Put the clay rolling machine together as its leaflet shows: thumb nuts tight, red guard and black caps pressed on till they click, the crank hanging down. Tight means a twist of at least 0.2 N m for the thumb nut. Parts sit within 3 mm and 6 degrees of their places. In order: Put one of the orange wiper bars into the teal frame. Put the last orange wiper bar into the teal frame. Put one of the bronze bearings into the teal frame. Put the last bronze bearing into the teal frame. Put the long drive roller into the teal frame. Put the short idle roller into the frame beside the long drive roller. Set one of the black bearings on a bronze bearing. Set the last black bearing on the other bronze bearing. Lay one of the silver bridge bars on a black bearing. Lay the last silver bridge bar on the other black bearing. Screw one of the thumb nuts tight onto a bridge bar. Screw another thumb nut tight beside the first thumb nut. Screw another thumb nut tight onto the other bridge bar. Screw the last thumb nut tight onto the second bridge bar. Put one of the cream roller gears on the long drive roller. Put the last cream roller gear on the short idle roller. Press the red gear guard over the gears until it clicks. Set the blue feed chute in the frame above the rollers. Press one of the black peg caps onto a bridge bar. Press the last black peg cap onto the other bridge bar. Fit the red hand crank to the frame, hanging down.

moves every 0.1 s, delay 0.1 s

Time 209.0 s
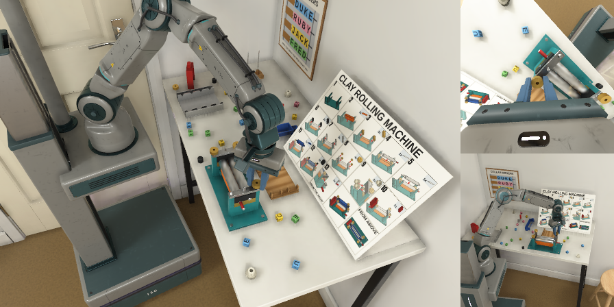C546 R514674388499600500415499552024e460588451

R500501500500559500500e514512515
R500501500500557500500
R500501500500548500500
R500501500500535500514
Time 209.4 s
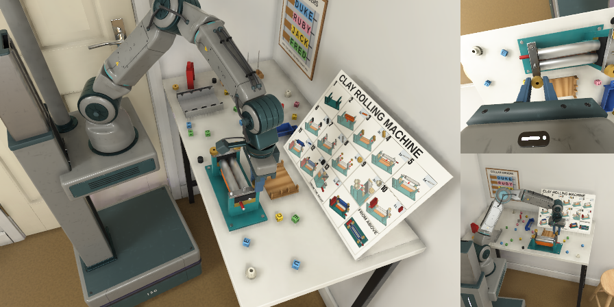C546 R514674388500600501484499599024e465592457

R500501500500505501509
R500500500500474501500
R500499500500454500500
R500499500500445499500
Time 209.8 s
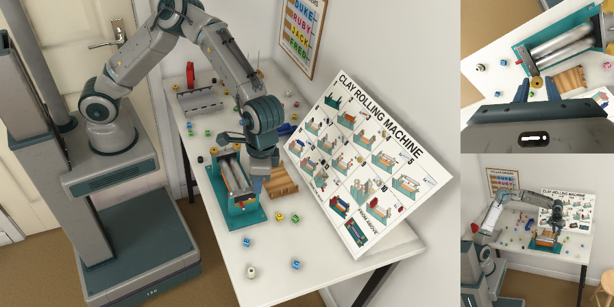C546 R514674388499600501495499600033e466593458

R500500500500442500500
R500500500500442500500
R500500500500442500500
R499499500500442500500
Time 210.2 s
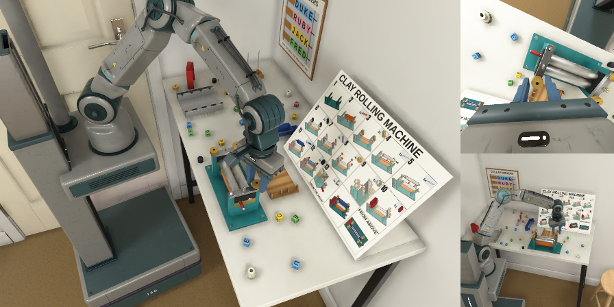C546 R514674388499600501422499563033e461589452

R500500500500442500500
R500500500500442500500
R500500500500441500500
R500499500501441500500
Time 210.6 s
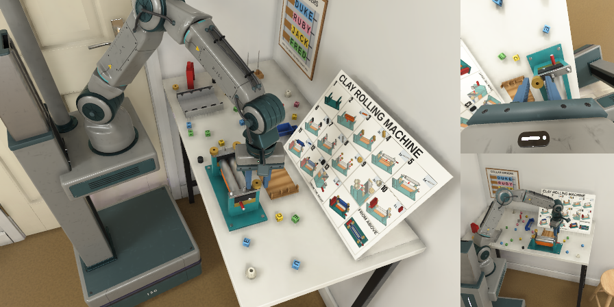C546 R514674388499600500402499481033e456586447

R500500500500442500500
R500500500500442500500
R500500500500442500500
R500500500500442500500
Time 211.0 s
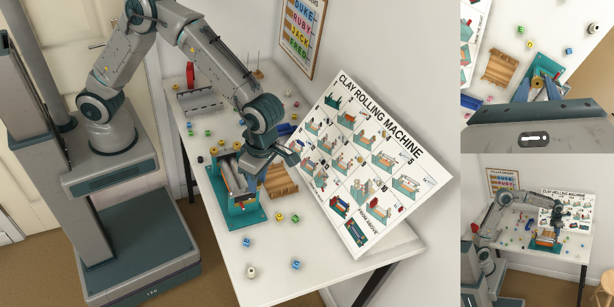C546 R514674388499600500452499412033e452584442

R500500500500441500500
R500499500500441500500
R500500500500442500500
R500500500500442500500
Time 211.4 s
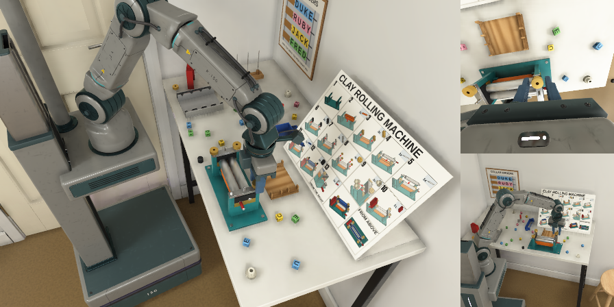C546 R514674388499600500536500407033e449583437

R500500500500442500500
R500500500500443500500
R500500500500451500500
R500499500500463500467
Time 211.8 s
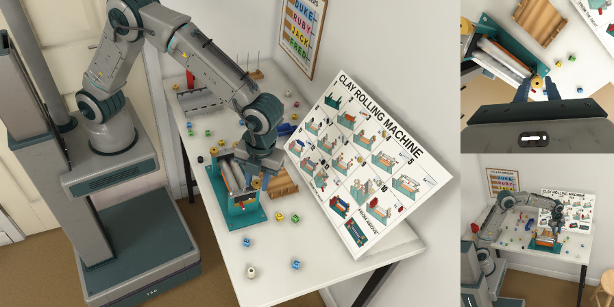C546 R514674388499600500594501467033e446582432

R500499500500479500500
R500500500
hold
R500500500500503500500
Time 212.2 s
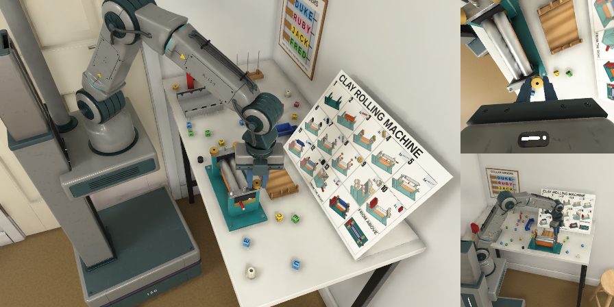C546 R514674388499600500600501502024e444582430

R500500500500517500500
R500500500500533500500
R500500500500547500500
R500500500500555500500
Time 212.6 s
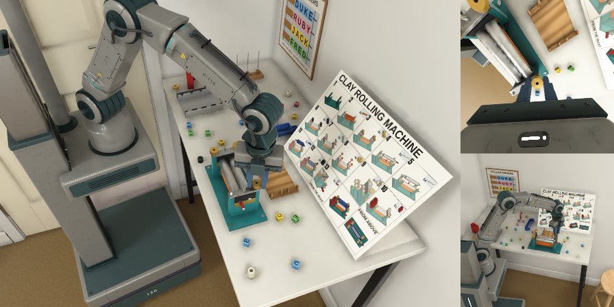C546 R514674388499600500597501477024e445582432

R500500500500558500500
R500500500500558500500
R500500500500558500500
R500500500500558500500
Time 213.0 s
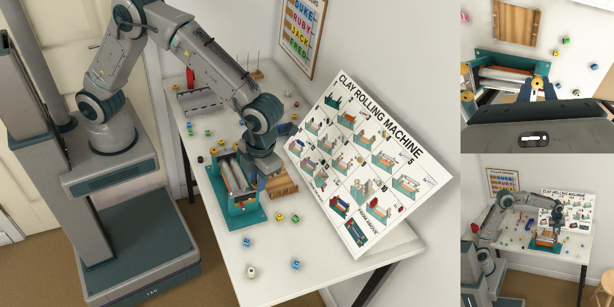C546 R514674388499600500548500412024e448583436

R500500500500559500500e511502514
R500500500500559500500
R500500500500558500500
R500500500500558500500
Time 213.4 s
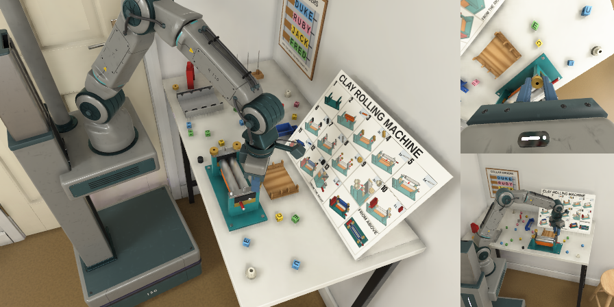C546 R514674388499600500463499407024e452584442

R500500500500559501500
R500500500500559501500
R500500500500558500500
R500500500499558500500
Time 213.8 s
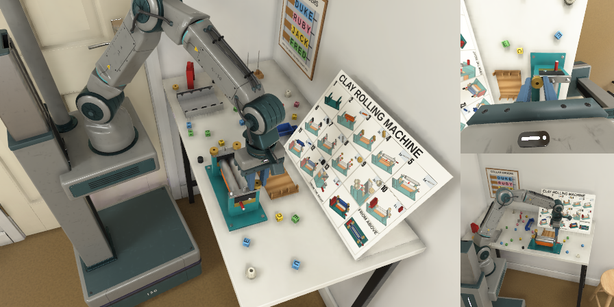C546 R514674388498600500405499468024e456585446

R500500500500558500500
R500500500500558500500
R500500500500559501500
R500500500500559501500
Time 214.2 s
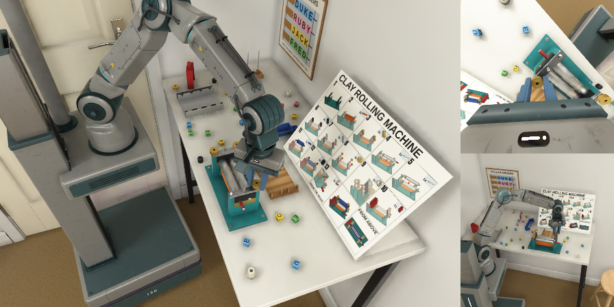C546 R514674388499600501414499551024e460588451

R500500500500558501500
R500500500500556500500
R500500500500549500500e512511513
R500500500500538500500
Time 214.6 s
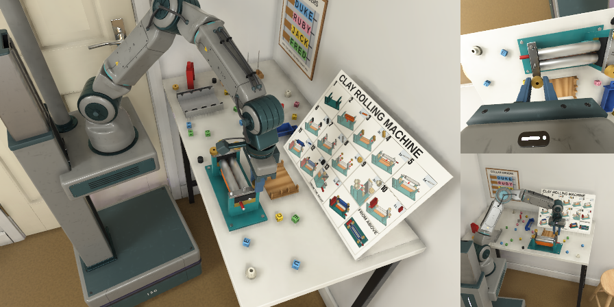C546 R514674388499600501483499599024e465592456

R500500500500521501500
R500500500500507501500
R500500500500501500500
hold
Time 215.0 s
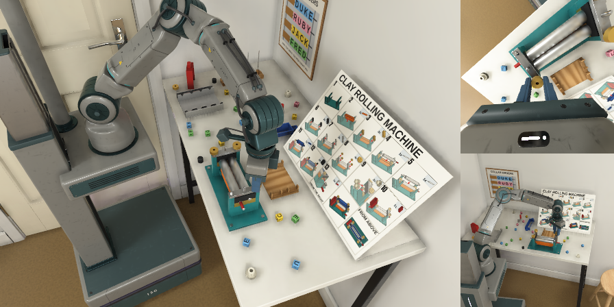C546 R514674388499600501519499598024e468595459

R500500500500497500515
R500500500500483500510
R500500500500467500500
R500500500500453500500
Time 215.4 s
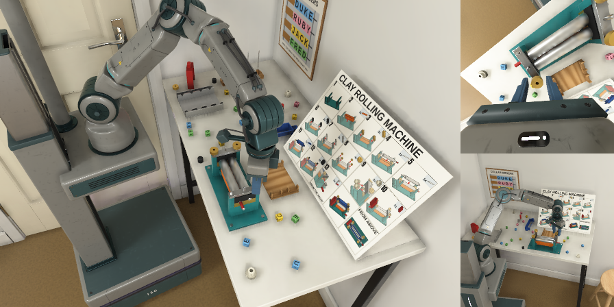C546 R514674388499600501509499600033e467594459

R500500500500445500500
R500500500500442500500
R500500500500442499500
R499500500500442500500
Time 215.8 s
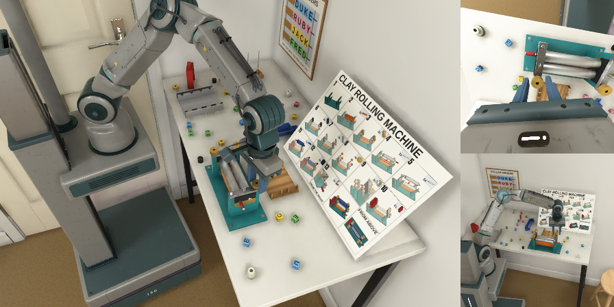C546 R514674388498600501437499578033e463590454

R499499500500442500500
R500499500501442500500
R500500500500442500500
R500500500500441500500
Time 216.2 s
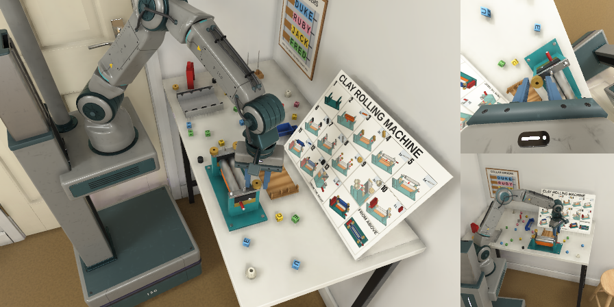C546 R514674388498600500400498502033e458586448

R500500500500441500500
R500500499500442500500
R500500500500442500500
R500499501500442500500
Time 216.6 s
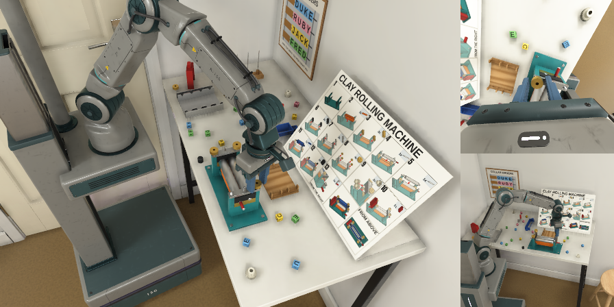C546 R514675388499600499434499425033e453584443

R500500500500442500500
R500500500500442500500
R500500500500441500500
R500499500500441500500
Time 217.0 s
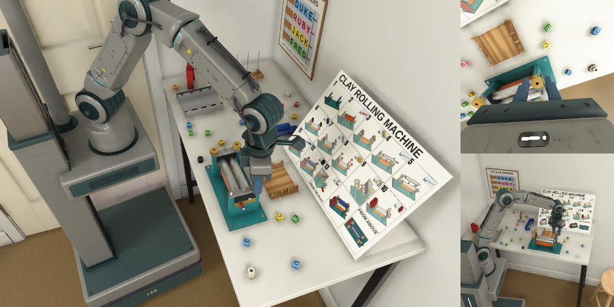C546 R514675388499600499515499401033e450583438

R500500500500442500500
R500500500500442500500
R500500500500443500500
R500500500500451500500
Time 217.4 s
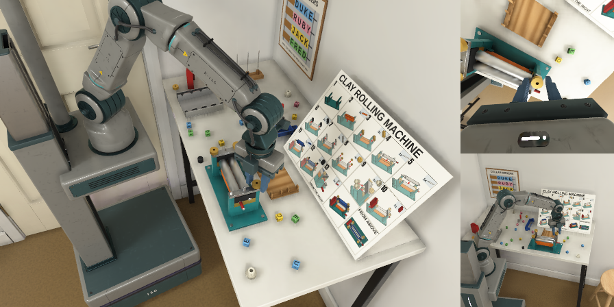C546 R514675388500600500585500448033e446582433

R500500500500463500467
R500500500500479500500
hold
hold
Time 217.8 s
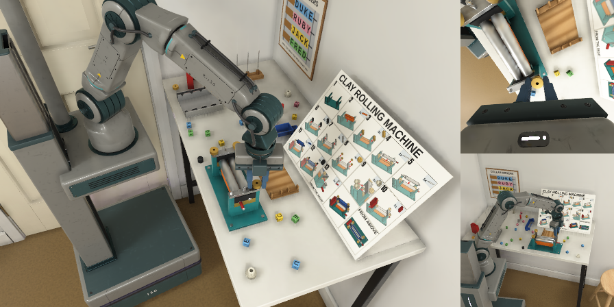C546 R514675388500600500600500501024e445582430

R500500500500503500500
R500500500500517500500
R500500500500534500500
R500500500500547500500
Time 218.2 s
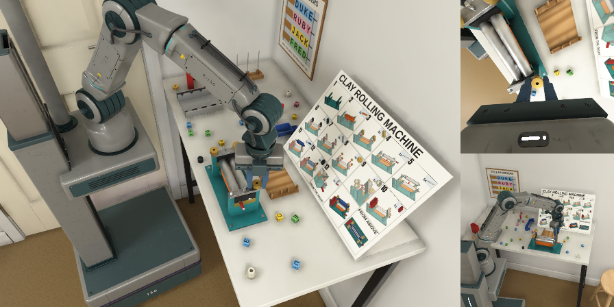C546 R514675388500600500600500492024e445582431

R500500500500554500500
R500500500500557500500
R500500500500558500500
R500500500500559500500
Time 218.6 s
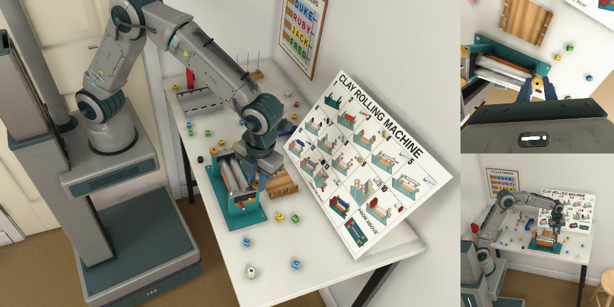C546 R514675388499600500566500425024e447582435

R500500500500559500500
R500500500500559500500
R500500500500558500500
R500500500500558500500e511504514
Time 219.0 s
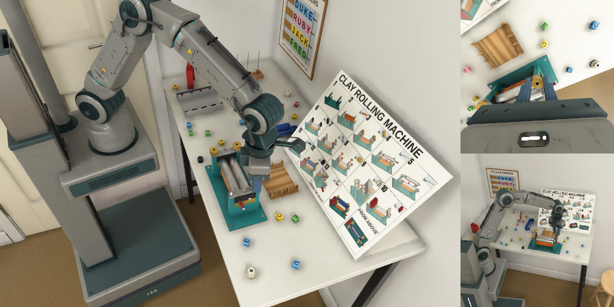C546 R514675388499600500484499401024e451583440

R500500500500558500500
R500500500500559500500
R500500500500559500500
R500500500500558500500
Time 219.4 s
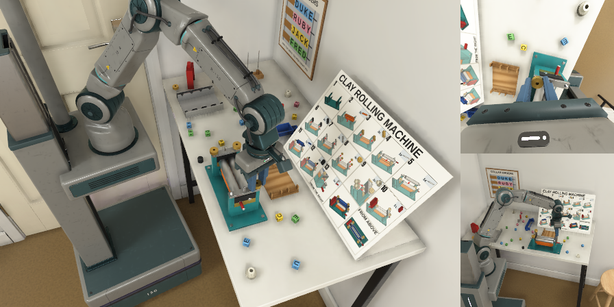C546 R514675388499600500414499448024e455585445

R500500500500558500500
R500500500500558500500
R500500500500558500500
R500500500500559500500
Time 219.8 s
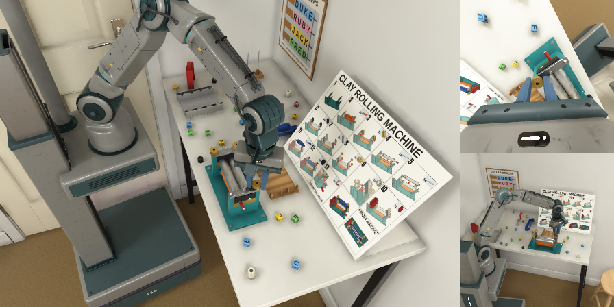C546 R514675388499600500405499532024e459587450

R500500500500559500500
R500500500500558501500
R500500500500557501500
R500500500500549500500
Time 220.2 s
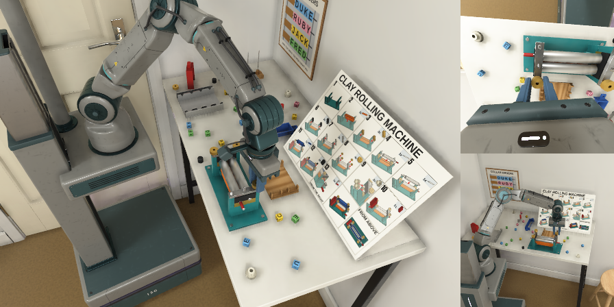C546 R514675388499600501463499593024e464591455

R500500500500535500515
R500500500500504500509
R500500500500474500500e497497496
R500500500500454500500
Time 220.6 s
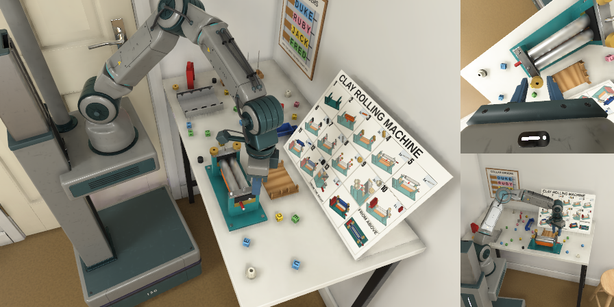C546 R514675388499600501508499600032e466593458

R500500500500445500500
R499500500500442500500
R499499500500442500500
R500500500500442500500
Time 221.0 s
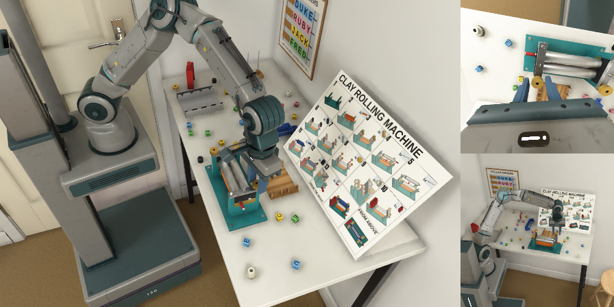C546 R514675388499600501437499578033e462590454

R500500500500441500500
R500500500500441500500
R500499500500442500500
R500499500500442500500
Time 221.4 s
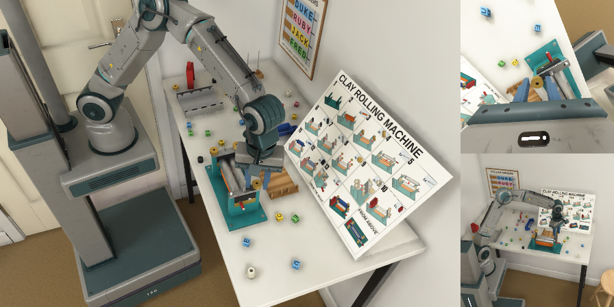C546 R514675388498600500400498502033e458586448

R500500500501442500500
R500500500501442500500
R500500500500442500500
R500500500500441500500
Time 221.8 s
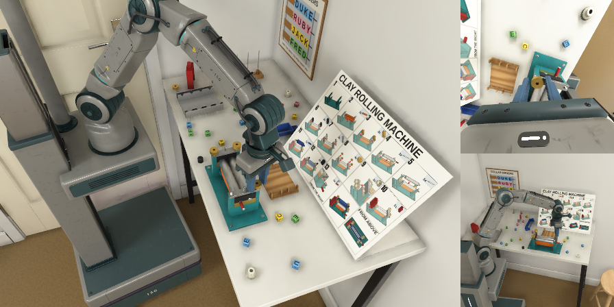C546 R514675388499600500434499425033e453584443

R500500500500441500500
R500499499500442500500
R500499500500442500500
R500500500500442500500
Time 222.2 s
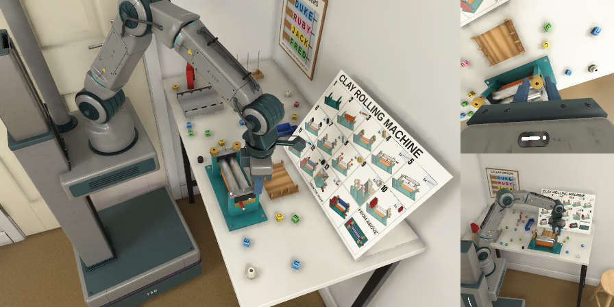C546 R514675388499600500515500401033e450583438

R500500500500442500500
R500500500500441499500
R500500500500443499500
R500500500500451500500
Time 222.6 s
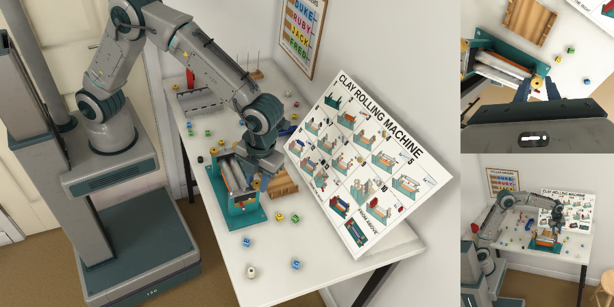C546 R514675388500600500585500448033e446582433

R500500501500463500500
R500500501500479500500
hold
hold
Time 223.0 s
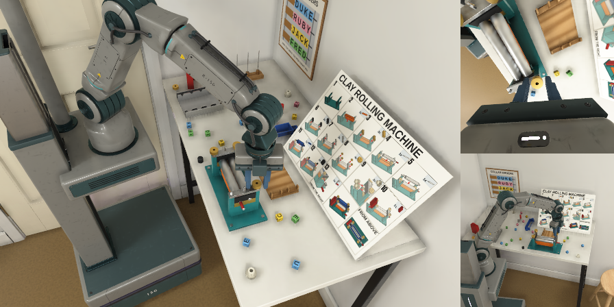C546 R514675388500600500600500501033e444582430

R500500500
R500500500500500500467
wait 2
R499500500
hold
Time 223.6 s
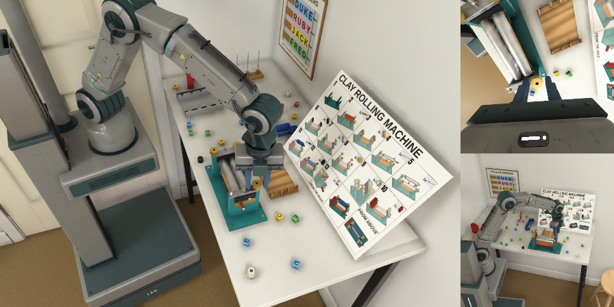C546 R514675388500600500600500502033e444582430

hold
R500500500500503500500
R500500500500517500500
R500500500500533500500
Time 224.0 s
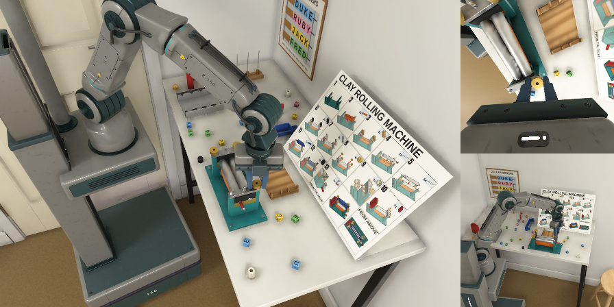C546 R514675388500600500600500497024e444582430

R500500500500547500500
R500500500500555500500
R500500500500558500500
R500500500500558500500
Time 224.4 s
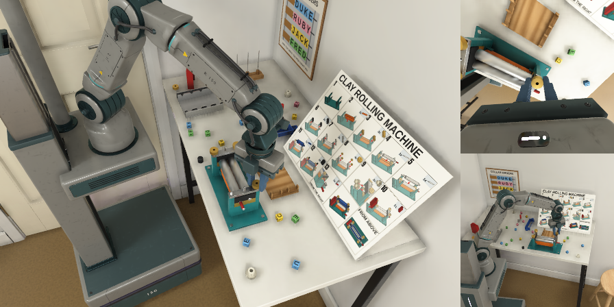C546 R514675388500600499573500432024e447582434

R499500500500558500500
R499500500500558500500
R499500500500559500500
R499500500500559500500
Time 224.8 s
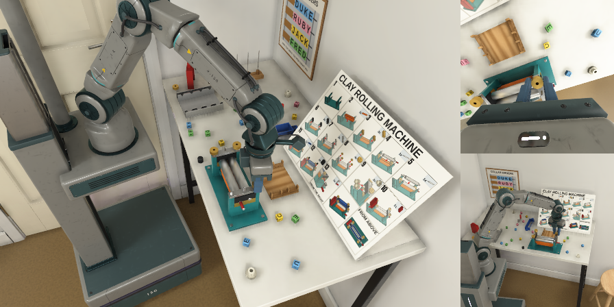C546 R514675388499600499496499400024e450583438

R499500500500558500500e511505513
R499500500500558500500
R499500500500559500500
R499500500500559500500
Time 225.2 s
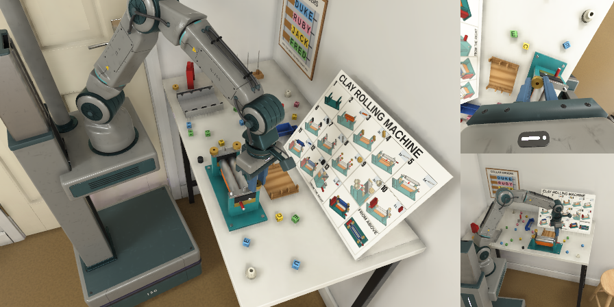C546 R514675388499600500421499439024e454584444

R500500501500558500500
R500500501500558500500
R500500501500558500500
R500500500500558500500
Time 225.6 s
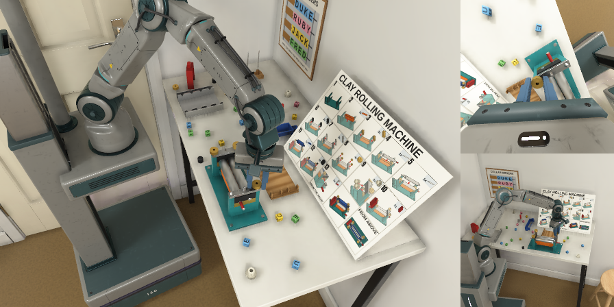C546 R514675388499600500402499522024e458587449

R500500500500558500500
R500500500500559500500
R500500500500559500500
R500500500500557500500
